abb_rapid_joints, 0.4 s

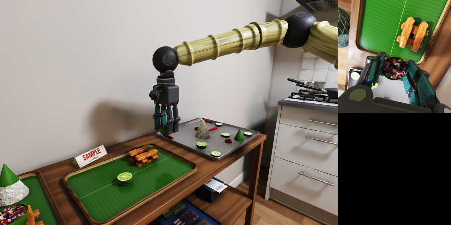R joints 124 32 53 89 -60 -76 -30, 822 -179 973, 0 -1 -100, 96 -28 0, 51. Torso joints 519. Camera 490 369 1195, 49 -83 -26, -86 -50 0
MoveAbsJ [124.3,32.4,53.1,88.8,-60.5,-76.2,-30.3], vmax, fine, tool0;
g_MoveTo 51.4;
Set_torso [518.8];

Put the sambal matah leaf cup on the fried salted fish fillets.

MoveAbsJ [118.9,24.7,54.8,79.9,-59.8,-74.9,-30.5], vmax, fine, tool0;
g_MoveTo 50.4;
